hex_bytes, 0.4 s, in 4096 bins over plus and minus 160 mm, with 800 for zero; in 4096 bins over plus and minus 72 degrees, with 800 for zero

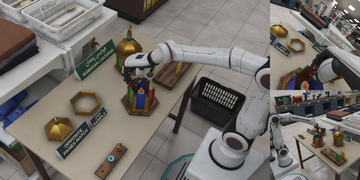R 31 928 870, -5 100 2, -86 -5 51, 12, tips 21 50 177, 34 84 178, 9 83 178, -14 59 82, -31 58 74. Base. Camera 1059, 4 75 66, 100 -5 0

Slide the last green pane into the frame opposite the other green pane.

7F880874B800800800E518008008008007F280180080080080280784F80A7E3846800800800
